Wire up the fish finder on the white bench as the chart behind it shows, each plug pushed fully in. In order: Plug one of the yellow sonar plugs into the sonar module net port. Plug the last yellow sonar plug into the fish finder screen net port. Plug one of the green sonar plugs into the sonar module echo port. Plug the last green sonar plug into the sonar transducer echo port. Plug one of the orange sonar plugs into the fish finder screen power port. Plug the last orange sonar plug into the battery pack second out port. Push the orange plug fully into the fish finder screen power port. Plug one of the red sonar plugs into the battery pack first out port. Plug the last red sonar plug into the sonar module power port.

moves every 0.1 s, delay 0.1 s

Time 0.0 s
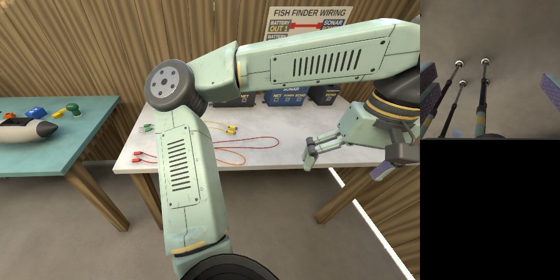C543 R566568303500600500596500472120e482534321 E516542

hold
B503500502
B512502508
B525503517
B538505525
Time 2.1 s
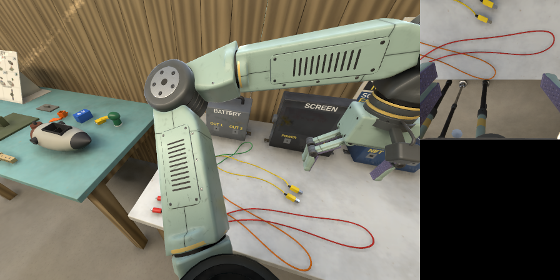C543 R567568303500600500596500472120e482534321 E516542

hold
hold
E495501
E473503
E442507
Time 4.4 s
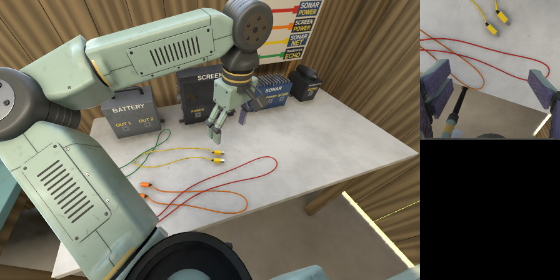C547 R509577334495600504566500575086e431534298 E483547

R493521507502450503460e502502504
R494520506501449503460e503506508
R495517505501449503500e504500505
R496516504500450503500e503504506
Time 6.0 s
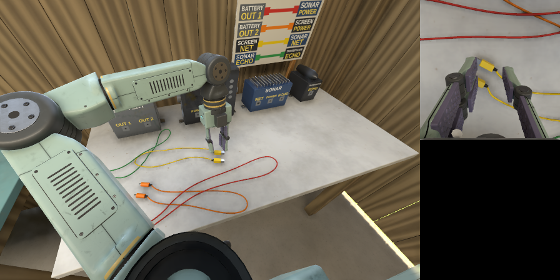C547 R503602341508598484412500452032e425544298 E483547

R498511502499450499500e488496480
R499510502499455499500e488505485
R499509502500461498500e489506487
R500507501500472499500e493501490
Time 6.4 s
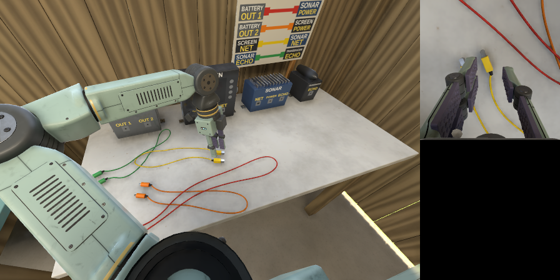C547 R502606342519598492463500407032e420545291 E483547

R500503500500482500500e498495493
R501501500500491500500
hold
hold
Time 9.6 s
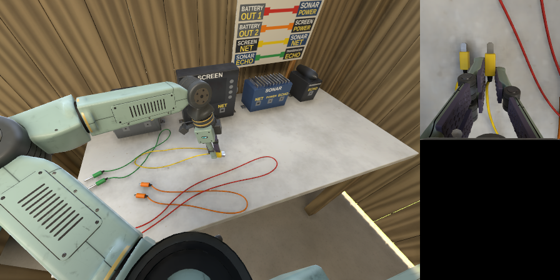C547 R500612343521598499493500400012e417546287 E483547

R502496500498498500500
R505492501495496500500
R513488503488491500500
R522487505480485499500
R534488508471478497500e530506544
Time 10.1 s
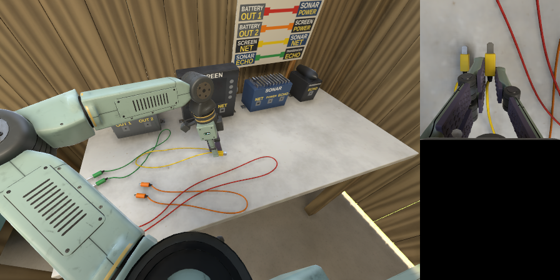C547 R504609344522597489502489401012e423544294 E483547

R542491511465473494500
R546494516463470490500
R548496520465468486500e522520529
R549497526468465482500e517511519
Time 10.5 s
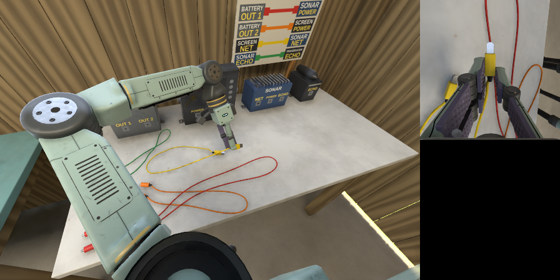C547 R519605348538584460530448420012e432550308 E483547

R547498533472464480500e511506511
R544501540476462478500e505506506
R542504546481460477500e501509504
R539506552486459477500e496516501
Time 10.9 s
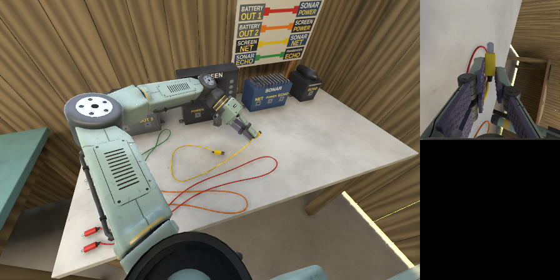C547 R541605363582544463537411475012e439555315 E483547

R536507554491459479500e493527501
R531511556495459482500e490544500
R527513556497459485500
R519514551499463488500
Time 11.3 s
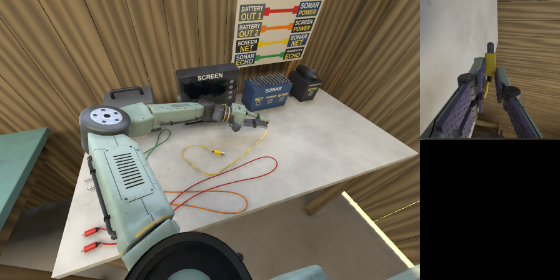C547 R556608386598516512516401502012e437572317 E483547

R511513542500470492500
R503511530501479496500
R499508519501487498500
R498503508501494499500
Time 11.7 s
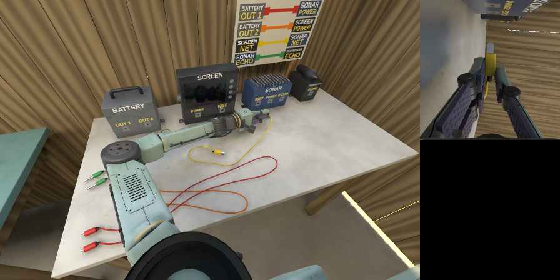C547 R560613401589506546504400507012e438595315 E483547

hold
R499500500
hold
hold
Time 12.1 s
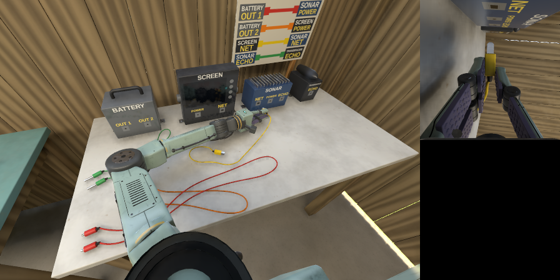C547 R560614402587506549503400506012e438597315 E483547

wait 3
R499499505501499499500
R497500510502499499500
R495500517503500498500
R494500521503500497500
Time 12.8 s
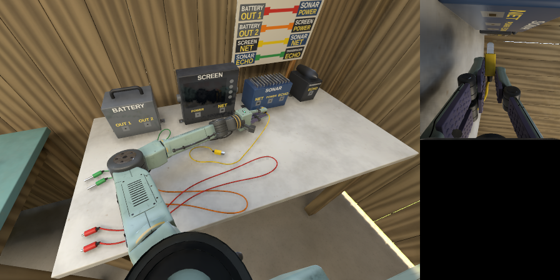C547 R559614406587503549501400504012e440598315 E483547

R495500519
R496500515501499499500
R497500512
R496500511
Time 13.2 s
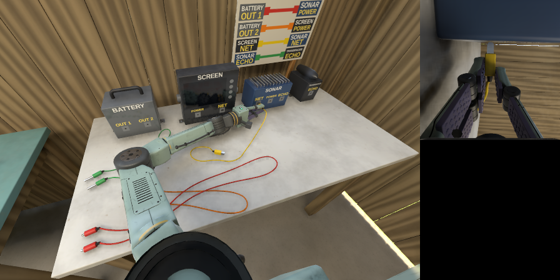C547 R557614413587500549499400502012e443598318 E483547

R496499511
R496499512
R496499511
R496499511
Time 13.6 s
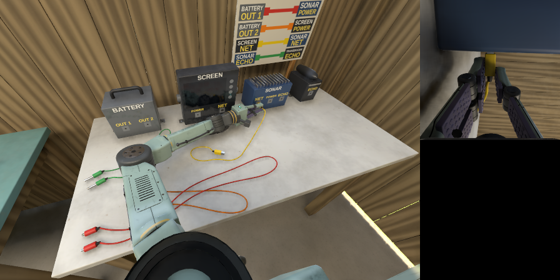C547 R557614415588500548499400502012e444596319 E483547

R497499505
R498499502
R499499500
R499499499
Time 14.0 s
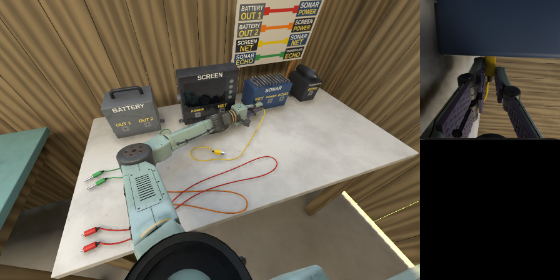C547 R556614415587500549499400502012e444596319 E483547

hold
hold
R499499499501500500520
hold
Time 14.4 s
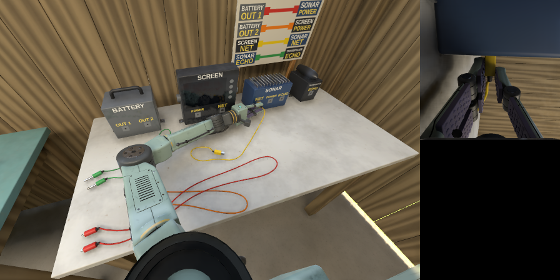C547 R556614415587500549499400502012e444597319 E483547

R499499499500499500500
hold
hold
hold
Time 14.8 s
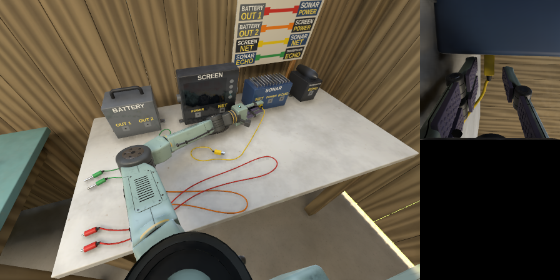C547 R556614415587500550499400502032e444597318 E483547

R499500499
R497500497
R493500495
R488496491
R482490487
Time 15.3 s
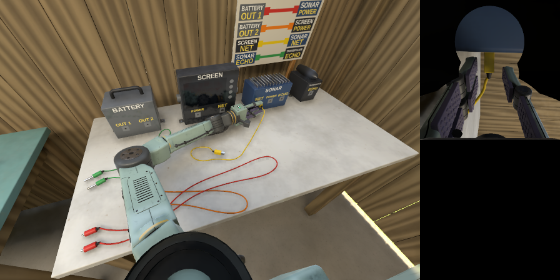C547 R554614413587500550499400502032e441597316 E483547

R479482484500501501500
R479476482499503503500
R482475480498508508500
R485479477497513514500e492417499
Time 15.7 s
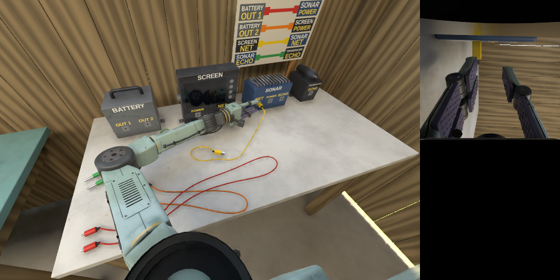C547 R546606406588503548502400503032e431583312 E483547

R488486474497519522500e506406500
R489493470498524529500e523403502
R489496466500528535500e536410502
R487497464503531537500
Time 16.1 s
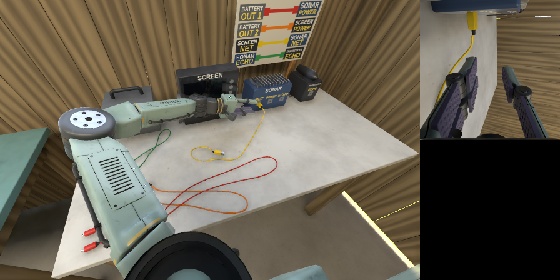C547 R541601395591534522535406500032e438546312 E483547

R485498461507534538500
R483498460511536536500e533458496
R480498459515538533500e512479494
R476499460519540529500e497492492
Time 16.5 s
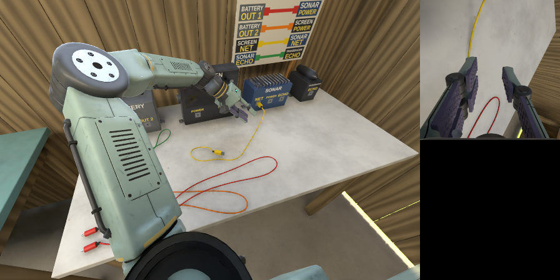C547 R534600379566575492568436464032e449528310 E483547

R472500461521542524500e488496489
R469503462522544520500e476507487
R464506467521545514500e461528489
R459509471519546509500e452546488
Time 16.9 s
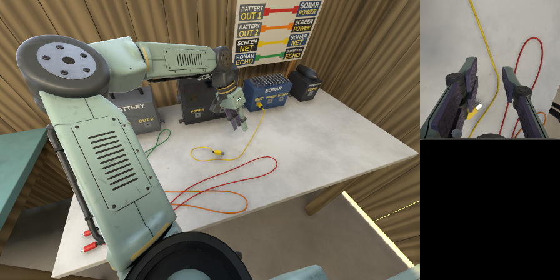C547 R523601363532594490546475415032e439531304 E483547

R459512478516544504500e455553488
R464514483512541502500e464544486
R473514489508533501500
R483511494504522500500
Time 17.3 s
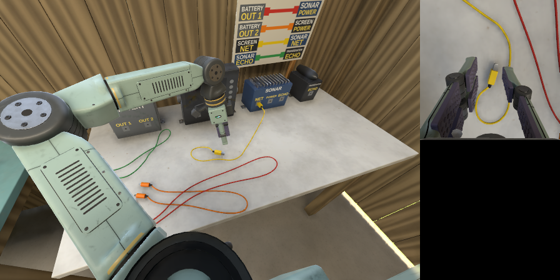C547 R508605355522597495495496400032e426546300 E483547

R491507497502512500500
R497503499
R500501500500501500500
hold
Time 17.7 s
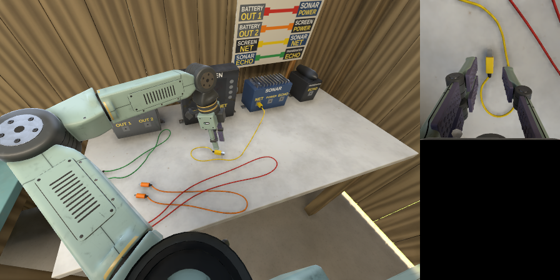C547 R504609353521598495475500403032e422550297 E483547

hold
R499502500
R498506500
R497514501
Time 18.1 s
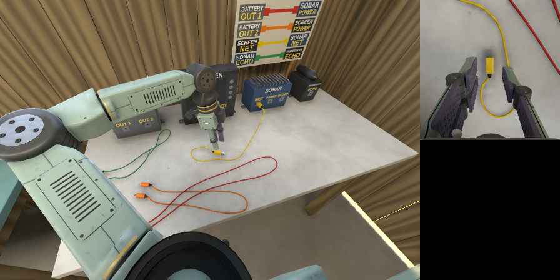C547 R503609353521598494474500403032e422551298 E483547

R495521502
R495524501
R497521501
R498516500
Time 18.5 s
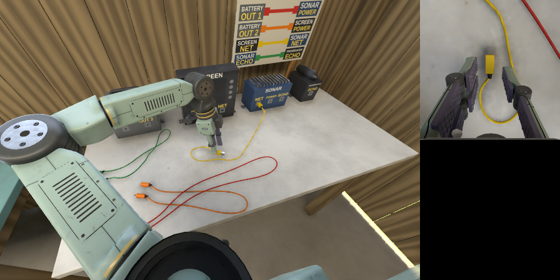C547 R502618354521598494474500403032e421555297 E483547

R500510500
R500504500
hold
R500500500500500500468
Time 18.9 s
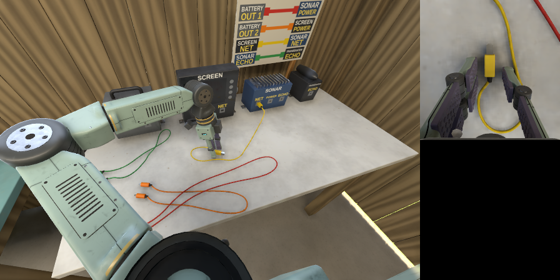C547 R501621354521598494474500403032e421556298 E483547

hold
hold
hold
hold
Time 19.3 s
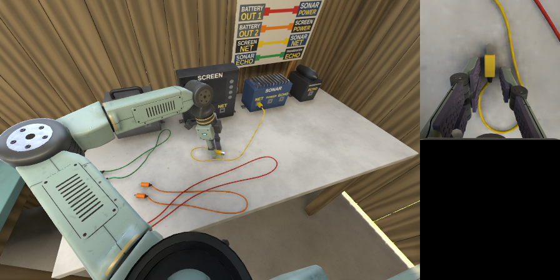C547 R501621354521598494474500403017e421556298 E483547

hold
hold
hold
hold
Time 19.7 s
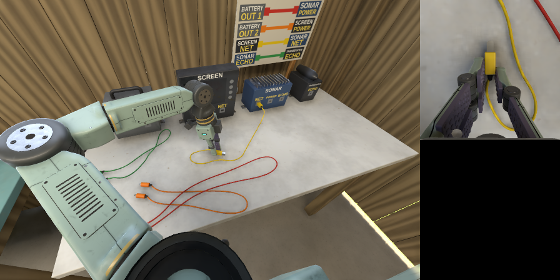C547 R501621354521598494474500403012e421556298 E483547

R500494500
R500486500
R500481500
R500480500
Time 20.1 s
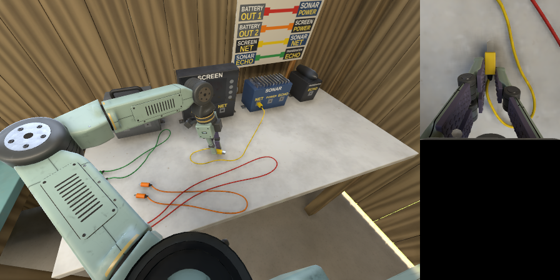C547 R501618354521598495474500403012e421554297 E483547

R500484500
R499492500
hold
hold
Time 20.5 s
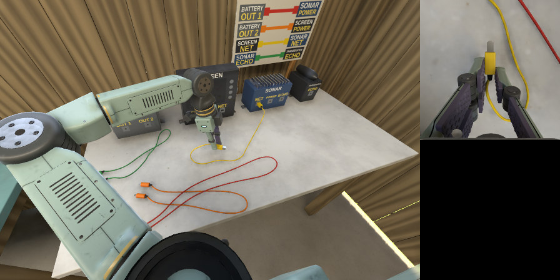C547 R501612354521598494474500403012e421552297 E483547

hold
R501496501499498501500
R501492502498495501500e503497503
R502489504495487501500
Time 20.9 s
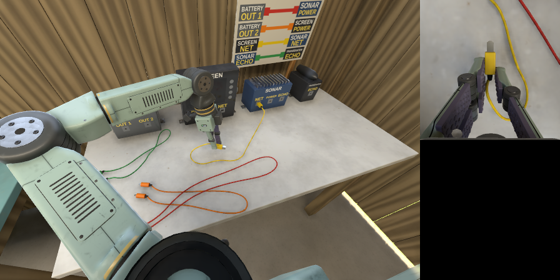C547 R501611354521598494478498403012e422551297 E483547

R503488506491478501500
R505490510486468500500
R507492512482461498500
R508494514481457495500
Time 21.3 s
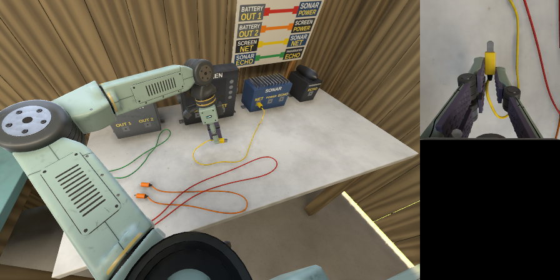C547 R503607357524596487512484402012e425548300 E483547

R509495515480455492500
R510497516481456488500e498499497
R510499517482458485500e505472489
R510500519484458481500e509456483
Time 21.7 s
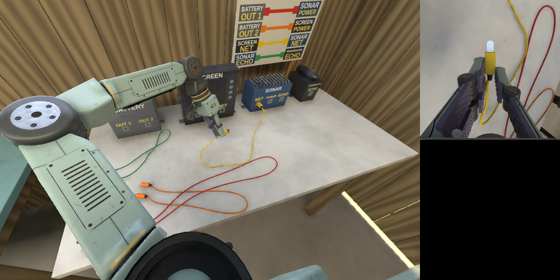C547 R508605364550585482564450441012e428543300 E483547

R510500521486458479500e506464483
R510503523488459475500e493489483
R509507525491461471500e478516483
R509510526495463467500e466544484
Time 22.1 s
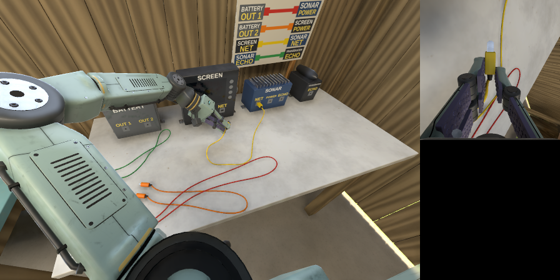C547 R512606374579560507561421491012e426537294 E483547

R509512527498466464500e462565485
R506514527501471465500e467583488
R502515525504477469500e475593487
R500513519505485477500
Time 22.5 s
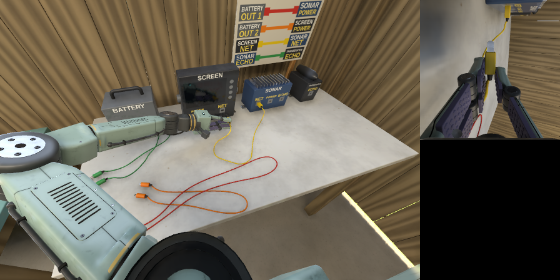C547 R515612385589519542517402509012e413567289 E483547

R499509513504491485500
R499504506502496493500
hold
hold
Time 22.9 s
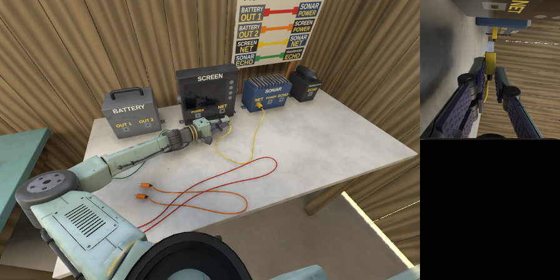C547 R514615388587506549503400507012e412584287 E483547

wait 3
R501500500
R501500499
hold
hold
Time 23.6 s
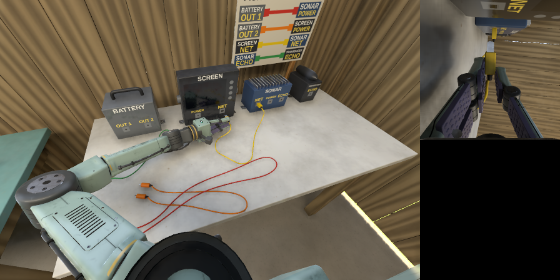C547 R515615388587506549503400507012e412584287 E483547

hold
R499500505501500499500
R497501511502499498500
R495501517503499498500
R493501519503498497500
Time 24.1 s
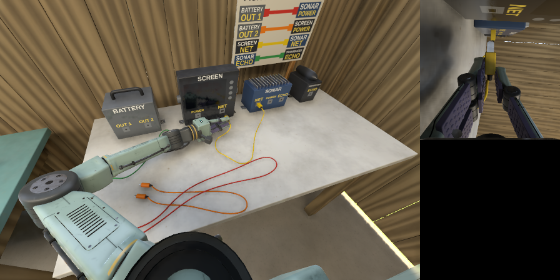C547 R514615391587503550501400505012e413586289 E483547

R494500518
R495500515
R496500512
R497500510
